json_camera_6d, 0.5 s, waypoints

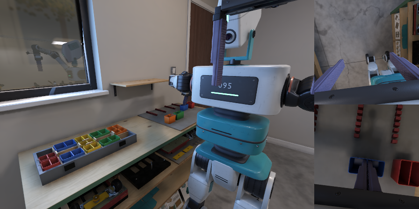R 265 12 1432, -17 89 42, 70 -20 69, 2. L 171 -39 246, 2 97 26, -71 -17 68, 128. Base. Camera 443, -2 -97 -26
{"right": {"position": [0.265, 0.012, 1.432], "rotation": [-0.696, -0.411, 0.589, 0.699, -0.198, 0.687], "gripper": 0.002}, "left": {"position": [0.171, -0.039, 0.246], "rotation": [-0.705, 0.197, -0.682, -0.709, -0.171, 0.684], "gripper": 0.128}, "base": [0.000, 0.000, 0.000]}

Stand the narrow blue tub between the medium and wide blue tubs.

{"right": {"position": [0.254, -0.053, 1.404], "rotation": [-0.696, -0.411, 0.589, 0.699, -0.198, 0.687], "gripper": 0.000}, "left": {"position": [0.170, -0.038, 0.247], "rotation": [-0.705, 0.198, -0.681, -0.709, -0.171, 0.684], "gripper": 0.128}, "base": [0.000, 0.000, 0.000]}
